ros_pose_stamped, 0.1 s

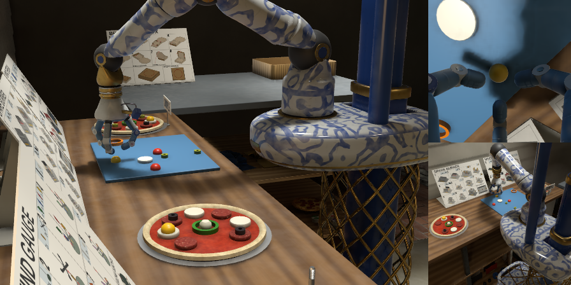R 569 -131 41, 0 0 -100, 99 11 0, 38, tips 0 -27 132, 24 14 133, -23 14 133. Base. Camera 743 1281 459, -30 -91 -27, -95 31 -1
pose: {position: {x: 0.5686, y: -0.1311, z: 0.0411}, orientation: {x: 0.665, y: 0.746, z: -0.002, w: 0.001}}
gripper: {position: 0.0377}
thumb: {thumb_x: 0.0000, thumb_y: -0.0265, thumb_z: 0.1324}
index: {index_x: 0.0236, index_y: 0.0137, index_z: 0.1329}
middle: {middle_x: -0.0230, middle_y: 0.0136, middle_z: 0.1326}
base: {forward: 0.0000, left: 0.0000, turn_left: 0.000}

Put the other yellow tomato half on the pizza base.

pose: {position: {x: 0.5678, y: -0.1307, z: 0.0199}, orientation: {x: 0.665, y: 0.747, z: -0.002, w: 0.001}}
thumb: {thumb_x: 0.0000, thumb_y: -0.0267, thumb_z: 0.1324}
index: {index_x: 0.0238, index_y: 0.0137, index_z: 0.1328}
middle: {middle_x: -0.0226, middle_y: 0.0133, middle_z: 0.1325}
